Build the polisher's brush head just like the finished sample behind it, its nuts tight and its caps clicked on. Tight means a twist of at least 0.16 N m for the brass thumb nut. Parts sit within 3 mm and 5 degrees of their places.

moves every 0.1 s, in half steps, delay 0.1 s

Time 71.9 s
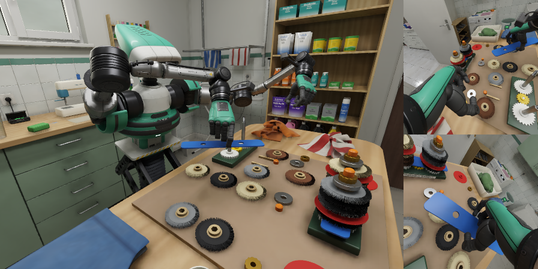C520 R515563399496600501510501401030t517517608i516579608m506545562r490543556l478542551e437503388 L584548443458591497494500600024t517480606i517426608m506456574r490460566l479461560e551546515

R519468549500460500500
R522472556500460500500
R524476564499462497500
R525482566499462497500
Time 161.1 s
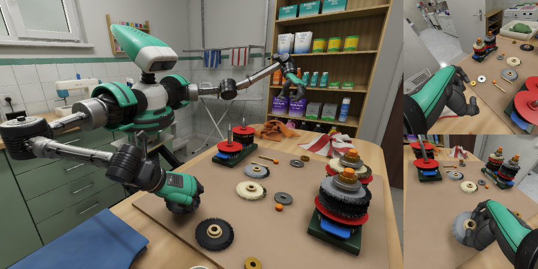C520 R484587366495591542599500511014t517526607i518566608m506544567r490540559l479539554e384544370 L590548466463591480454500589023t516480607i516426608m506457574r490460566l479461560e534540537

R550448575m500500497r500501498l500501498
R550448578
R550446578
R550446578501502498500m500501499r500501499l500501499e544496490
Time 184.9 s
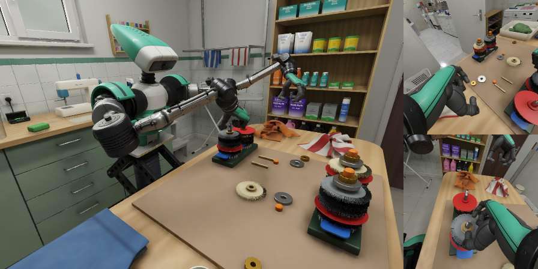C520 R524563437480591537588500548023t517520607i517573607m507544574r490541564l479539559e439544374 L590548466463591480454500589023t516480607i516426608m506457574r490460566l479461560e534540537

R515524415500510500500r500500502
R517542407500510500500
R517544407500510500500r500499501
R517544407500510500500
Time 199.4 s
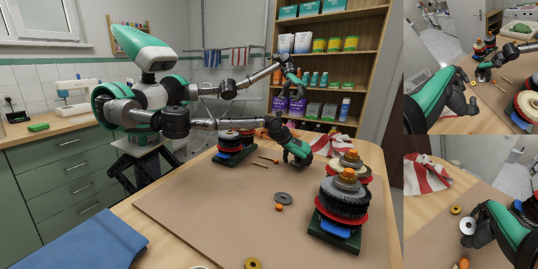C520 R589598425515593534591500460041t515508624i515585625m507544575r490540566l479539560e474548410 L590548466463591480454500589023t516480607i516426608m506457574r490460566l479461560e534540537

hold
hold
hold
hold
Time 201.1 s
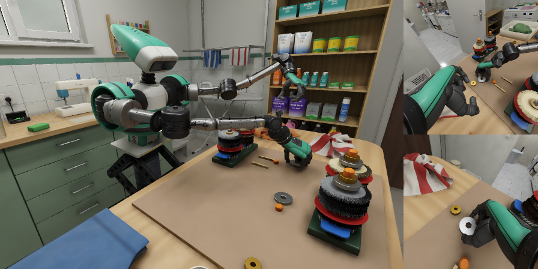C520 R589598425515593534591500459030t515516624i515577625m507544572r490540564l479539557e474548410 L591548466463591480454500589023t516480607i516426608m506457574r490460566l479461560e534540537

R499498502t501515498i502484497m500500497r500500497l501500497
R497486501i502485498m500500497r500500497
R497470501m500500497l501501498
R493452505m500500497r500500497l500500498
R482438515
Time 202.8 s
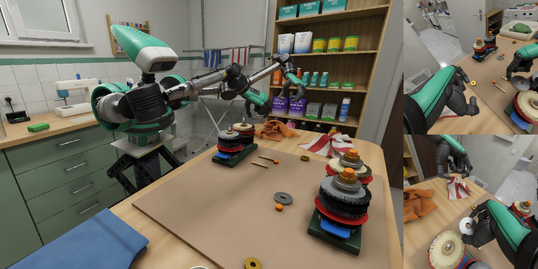C520 R551553454511593536596499472030t515515624i515577625m507545563r490543556l478542551e457525389 L591548466462591480454500589023t516480607i516426608m506457574r490460566l479461560e534540537

R487488511
hold
R500498500
hold
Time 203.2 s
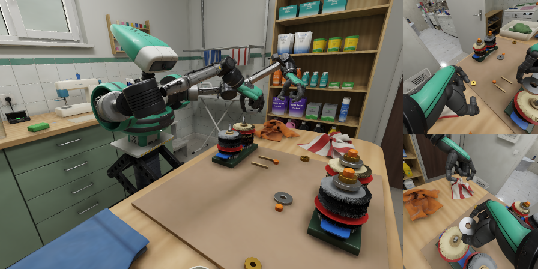C520 R549551456510593536596500473030t515515624i515577625m507545563r490543556l478542551e457524389 L591548466463591480454500589023t516480607i516426608m506457574r490460566l479461560e534540537

hold
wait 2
R499496502
hold
hold
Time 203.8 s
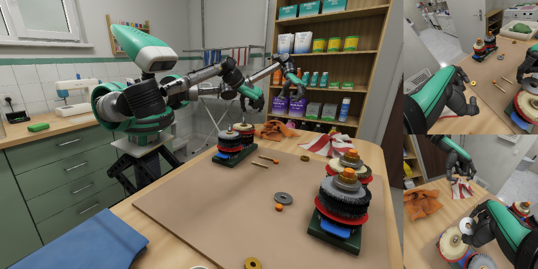C520 R549551456510593536596500473030t515515624i515577625m507545563r490543556l478542551e457524389 L591548466463591480454500589023t516480607i516426608m506457574r490460566l479461560e534540537

hold
R493500505
R487504511
R477508521
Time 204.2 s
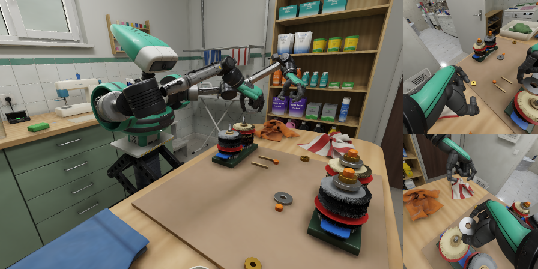C520 R548551457510593536596500473030t515515624i515577625m507545563r490543556l478542551e457524389 L591548466463591480454500589023t516480607i516426608m506457574r490460566l479461560e534540537

R470510529
R474514527498500499500
R480516519t503515498
R490518510
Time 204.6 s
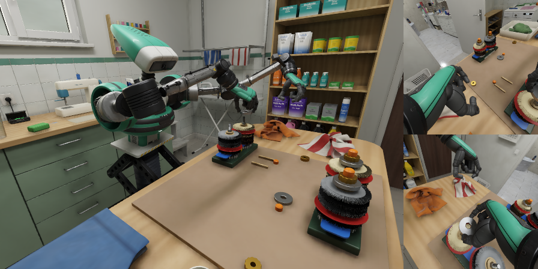C520 R543554462511593536596499473030t515515624i515577625m507545563r490543556l478542551e457525388 L590548466463591480454500589023t516480607i516426608m506457574r490460566l479461560e534540537

R496518503
R499520502
R500520500
R500518500t500516498i501486498
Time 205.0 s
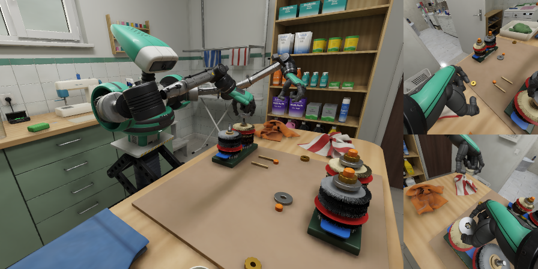C520 R542558463510593536596500473030t517515624i515577625m507545563r490543556l478542551e457527388 L591548466463591480454500589023t516480607i516426608m506457574r490460566l479461560e534540537

R498518499
R497520501e497504496
R500520500e500500500
R500516500
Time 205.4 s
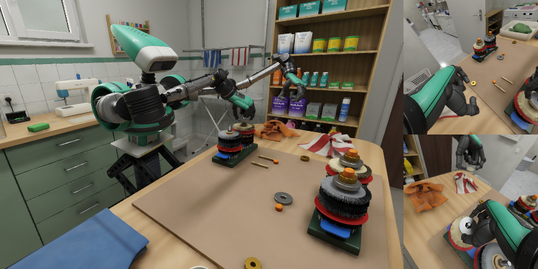C520 R542563463510593536596500473030t516516625i515577625m507545563r490543556l478542551e457528387 L590548466463591480454500589023t516480607i516426608m506457574r490460566l479461560e534540537

R499514502t501511498i501489498
Rt500504500i500496500
Rt500499500i500501500
R500498500t500499500i500501500
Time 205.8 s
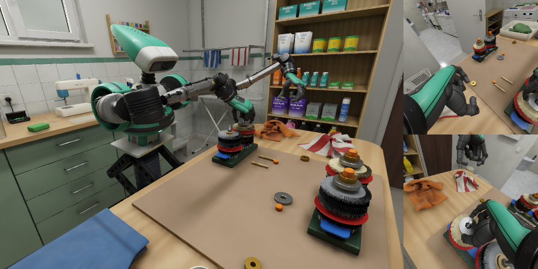C520 R542565463510593536596500473031t516515625i515578626m507545563r490543556l478542551e457529387 L590548466463591480454500589023t516480607i516426608m506457574r490460566l479461560e534540537

Rt500499500i500502500
Rt500498500i500502500
Rt500494500i500505500m500500502r500499501l500499501
Ri500506500m500499505r500499502l501498503
Rm500500506r500498506l501498505
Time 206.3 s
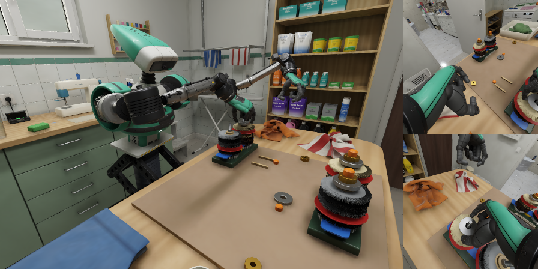C520 R542565463510593536596500473038t516510625i515582626m507545564r490543556l478541552e457529387 L590548466463591480454500589023t516480607i516426608m506457574r490460566l479461560e534540537

R500496500m500500506r500499504
R500484500m500500505r500497504
R498470495m500499505r500498504l500500502
R501452478499500502500
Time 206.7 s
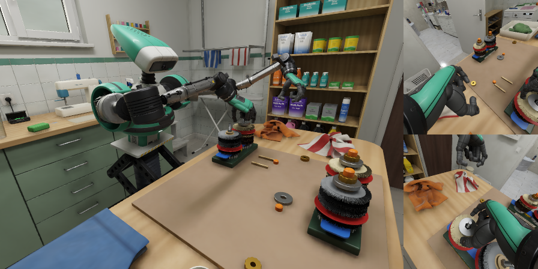C520 R542563463510593536596500473042t516508625i515586626m507544572r490540562l479539556e457527387 L591548466463591480454500589023t516480607i516426608m506457574r490460566l479461560e534540537

R506448453496500503500t499501500l500500502
R510466421493500501500r500501501l500500502
R512488399492500502500r500501501
R514500389491498504500r500501501e464506471
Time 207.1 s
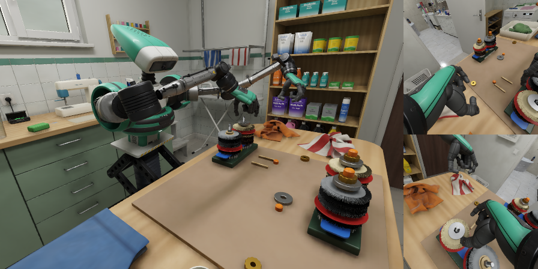C520 R544555450510594532596499473041t515508625i515586626m507544574r490540565l478539559e452526384 L590548466463591480454500589023t516480607i516426608m506457574r490460566l479461560e534540537

R514502389492498502500e466504474
R513502390490500501500e469504478
R513508393490500501500
R512518395489498503500
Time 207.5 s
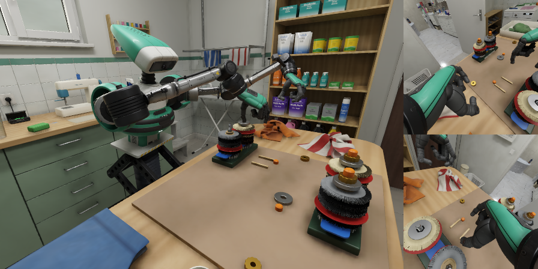C520 R547556427507596526597500474041t515508625i515586626m507544574r490540566l478539559e445528379 L590548466463591480454500589023t516480607i516426608m506457574r490460566l479461560e534540537

R511532397491498504500
R512540399492500502500
R513548402490500501500
R513554407490500501500
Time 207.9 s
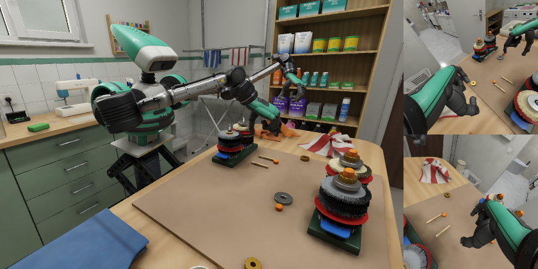C520 R550563405505598520597500475041t515508625i515586626m507544574r490540566l478539559e443533376 L591548465463591480454500589023t516480607i516426608m506457574r490460566l479461560e534540537

R512556408490500501500e496518495
R512558408490500501500e501516498
R511556410489500503500
R510552416490500501500
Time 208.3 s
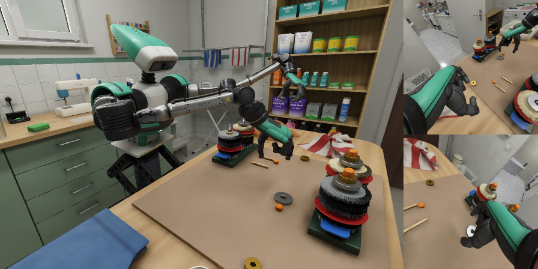C520 R552574387504599514597500475041t515508625i515586626m507544574r490540566l478539559e443536376 L590548466463591480454500589023t516480607i516426608m506457574r490460566l479461560e534540537

R509546430493498501500
R505532450495500502500
R502518471496500500500
R502506488
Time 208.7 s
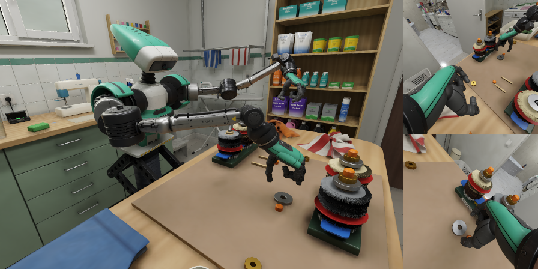C520 R554584371502600509597500476041t515508625i515586626m507544574r490540566l478539559e445540377 L591548465463591480454500589023t516480607i516426608m506457574r490460566l479461560e534540537

hold
hold
R501510507
R502526513
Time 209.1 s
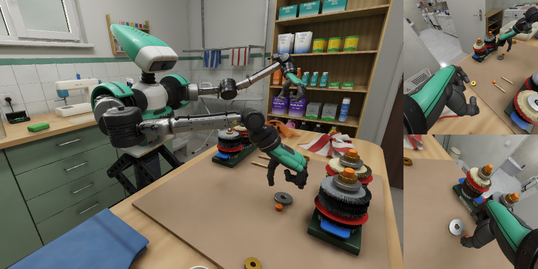C520 R554584370502600508597500476041t515508625i515586626m507544574r490540566l478539559e445541377 L590548466463591480454500589023t516480607i516426608m506457574r490460566l479461560e534540537

R505544516
R506552517
R504548514
R501534507e502506501
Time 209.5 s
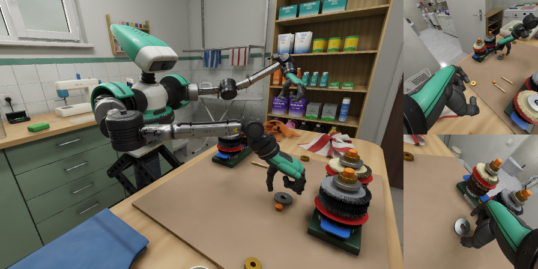C520 R555594374502600508597500476041t515508625i515586626m507544574r490540566l478539559e446545378 L590548466463591480454500589023t516480607i516426608m506457574r490460566l479461560e534540537

R499518502
hold
hold
hold
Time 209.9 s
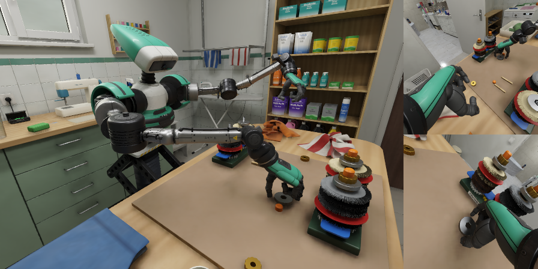C520 R555597374502600508597500476041t515508625i515586626m507544574r490540566l478539559e446545378 L590548466463591480454500589023t516480607i516426608m506457574r490460566l479461560e534540537

R498500499
R498502499
R500504500
R500504500
R500506500
R500506500
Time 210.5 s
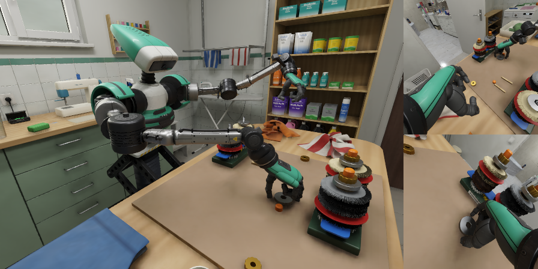C520 R555598374502600508597500476041t515508625i515586626m507544574r490540566l478539559e446545378 L590548466463591480454500589023t516480607i516426608m506457574r490460566l479461560e534540537

R500500500
hold
Rt501500500
hold
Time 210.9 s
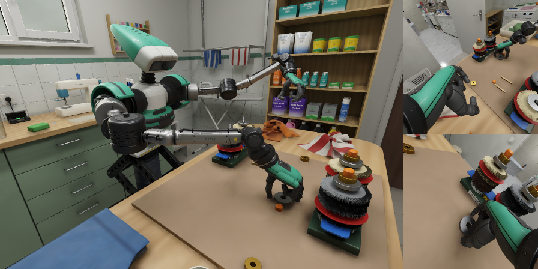C520 R555598374502600508597500476041t515508625i515586626m507544574r490540566l478539559e446545378 L590548466463591480454500589023t516480607i516426608m506457574r490460566l479461560e534540537

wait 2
R499498502
Rt500502500i500498500
R500498500t500504500i500496500
hold
Rt500504500i500496500
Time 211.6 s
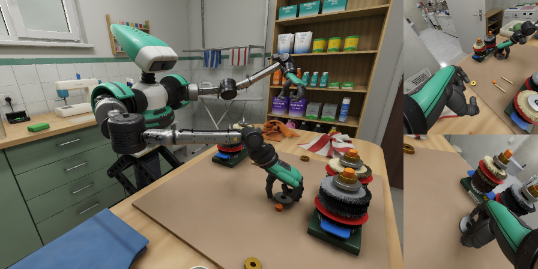C520 R555598374502600508597500476037t515511625i515582626m507544574r490540566l478539559e446545378 L590548466463591480454500589023t516480607i516426608m506457574r490460566l479461560e534540537

Rt500503500i500495500
Rt500503500i500495500
Rt500503500i500495500
Rt500504500i501500500
Rt500502500i501497500
Rt500507499i501491499m500500498r500500499l501500499
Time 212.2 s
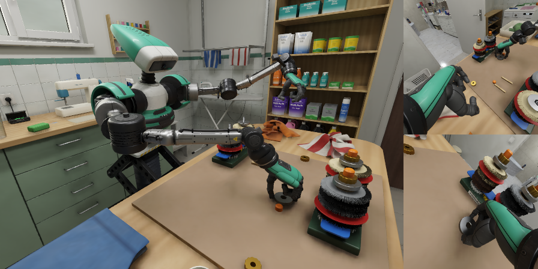C520 R556598374502600508597500476032t515514625i515579626m507544574r490540566l478539559e446545378 L591548466463591480454500589023t516480607i516426608m506457574r490460566l479461560e534540537

Rt501512498i501485497m500500497r500500497l501500497
R500498500t501513498i501484497m500500497
R500486500t501515498i501484497m500500497r500500497l501500497
R499470502m500500497r500500497l501500498
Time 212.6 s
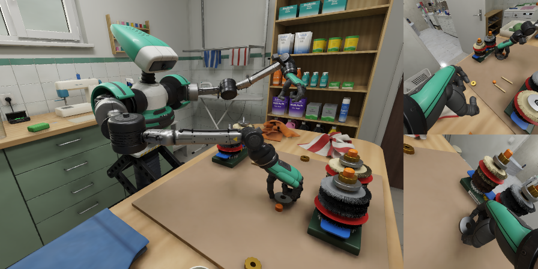C520 R555598374502600508597500476030t515515624i515576625m507544571r490540563l479539557e446545378 L591548466463591480454500589023t516480607i516426608m506457574r490460566l479461560e534540537

R494450511i502485498m500500497l500500498
R487440523m500500497r500500497l500500498
R478438545
R468442567m500500497r500501497l500501498
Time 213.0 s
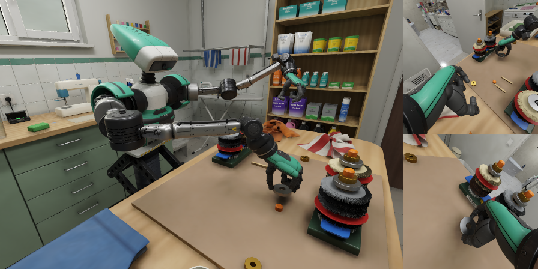C520 R554588377503600508597499476030t515515624i515576625m507544567r491540560l479539554e443541376 L591548465463591480454500589023t516480607i516426608m506457574r490460566l479461560e534540537

R462442582e473468487
R458442589m500500497l500501498e480466491
R456440592m500501498r499501499l500501499e481466494
R456442592
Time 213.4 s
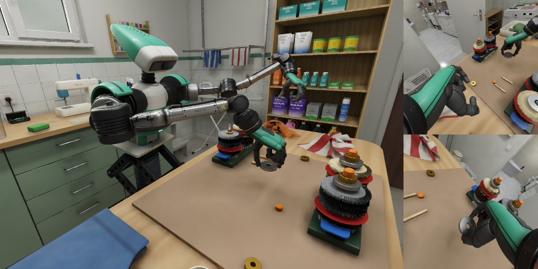C520 R546576394503600508597499476030t515515624i515576625m507544564r491541557l479541552e438534374 L590548466463591480454500589023t516480607i516426608m506457574r490460566l479461560e534540537

R459440591
R457442590m500501499r500501499l500501499
R456440592
R457440590
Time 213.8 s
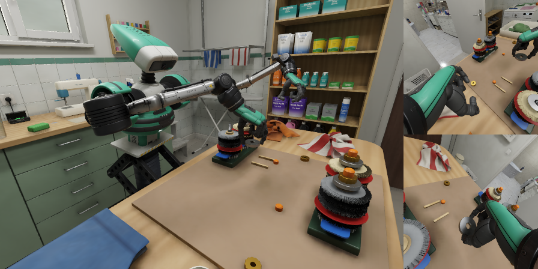C520 R536564413503600508597499476031t515515624i515576625m507545563r490542556l478542551e437529374 L590548465462591480454500589023t516480607i516426608m506457574r490460566l479461560e534540537

R462442586e513462514
R465450579e515460515
R474464556
R482476536
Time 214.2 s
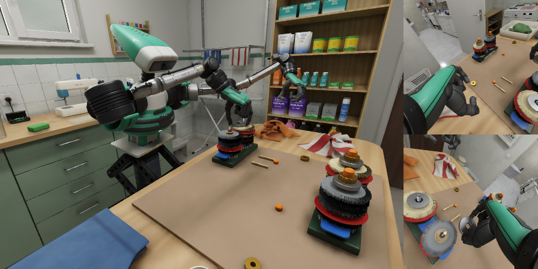C520 R528553430503600508597499476031t515515624i515576625m507545562r490542556l478542551e440522377 L590548466463591480454500589023t516480607i516426608m506457574r490460566l479461560e534540537

R491488516
hold
R500498500
hold
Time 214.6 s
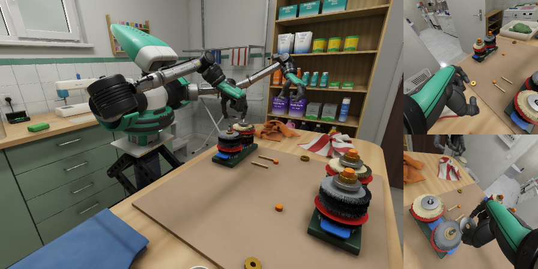C520 R527551433502600508597500476031t515515624i515576625m507545562r490542556l478542551e440521378 L590548465463591480454500589023t516480607i516426608m506457574r490460566l479461560e534540537

R499498502
R495502509
R490506518
R487510527t502516498r500501500
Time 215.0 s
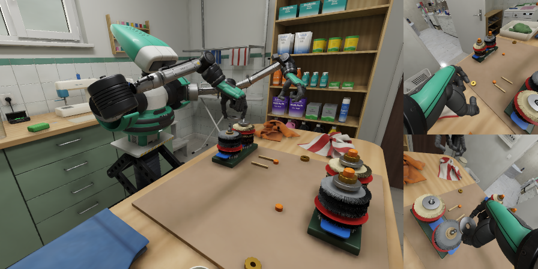C520 R526552434502600508597500476031t515515624i515576625m507545562r490542556l478542551e440521378 L590548466463591480454500589023t516480607i516426608m506457574r490460566l479461560e534540537

R484514532
R486518525
R493520512
R498522504502500501500
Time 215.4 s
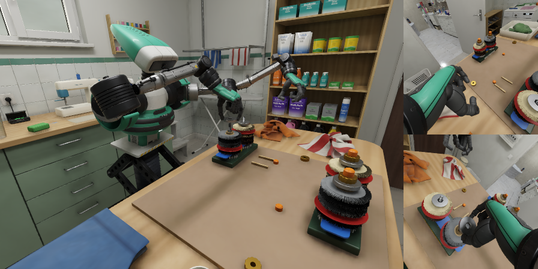C520 R524555440502600508597500476031t516515625i515576625m507545562r490543556l478542551e442521378 L590548466463591480454500589023t516480607i516426608m506457574r490460566l479461560e534540537

R499522502
R498522499
R498520499
R500520500
